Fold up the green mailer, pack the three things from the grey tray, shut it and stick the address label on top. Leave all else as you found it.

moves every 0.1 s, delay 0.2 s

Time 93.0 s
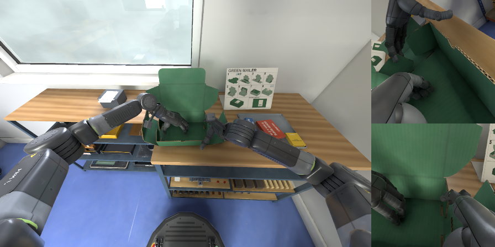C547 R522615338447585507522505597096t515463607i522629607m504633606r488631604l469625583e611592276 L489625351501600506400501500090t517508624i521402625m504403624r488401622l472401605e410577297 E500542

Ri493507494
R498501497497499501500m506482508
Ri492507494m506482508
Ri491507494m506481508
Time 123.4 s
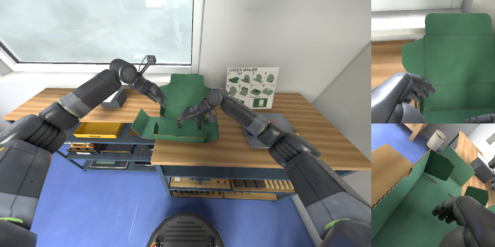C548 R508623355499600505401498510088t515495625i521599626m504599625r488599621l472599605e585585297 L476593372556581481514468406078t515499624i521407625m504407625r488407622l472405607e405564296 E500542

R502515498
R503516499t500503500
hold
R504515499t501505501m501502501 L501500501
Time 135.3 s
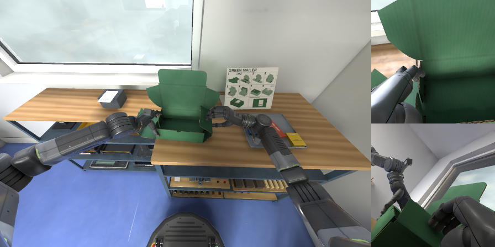C547 R531607352418555519445417506036t515521624i521573625m504572625r488573622l473575609e599608271 L473615349552585509513503401096t494487623i522370606m504369607r487369604l469375584e385578275 E500542

R493498500
hold
hold
R497499500499500496500t501501500
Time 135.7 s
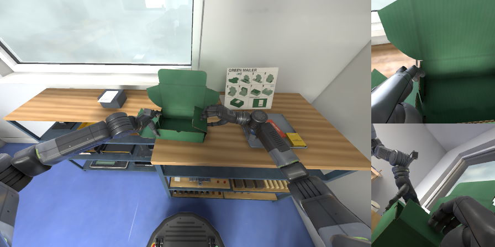C547 R527607352423561519439421506037t515520624i521573625m504572625r488573622l473575609e600606273 L473615349552585509513503401096t494487623i522370606m504369607r487369604l469375584e385578275 E500542

R494498501499500492500
R493499501499500486500t501502500
R493501501498500483500
R494502500498501481500
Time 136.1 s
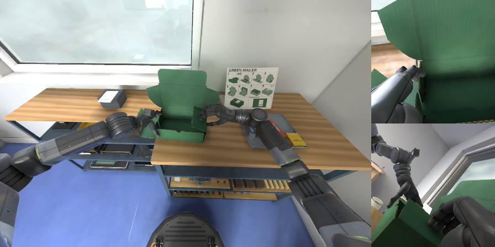C547 R525607353430569518431428507037t515520624i521573625m504572625r488573622l473575609e601603275 L473615349552585509513503401096t494487623i522370606m504369607r487369604l469375584e385578275 E500542

R494503500498500481500
R493504500498500481500
R493504500498500481500
R494505499498500481500
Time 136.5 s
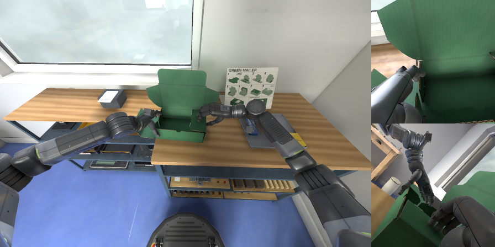C547 R524608353449584516416447509036t515521624i521572625m504572625r488573622l473575609e604595281 L473615349552585509513503401096t494487623i522369606m504368607r487369604l469375584e385578275 E500542

R493506500498500480500t500502500e496479517
R493507500498500481500m501500500e493480518
R494508500498500481500t500502501
R494511499498500481500i499499500
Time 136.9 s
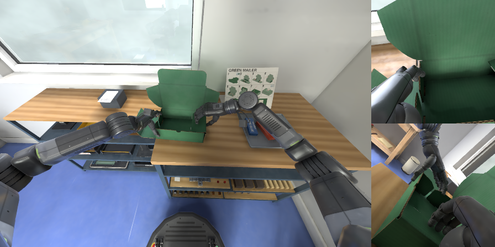C547 R523611353474596513404473510037t515520624i521572625m504572625r488573622l473575609e602587287 L473615349552585509513503401096t494487623i522369606m504368607r487369604l469375584e385578275 E500542

R495511500498500482500t500504500
R497507500499500488500
hold
R500501499500500499500i500500501
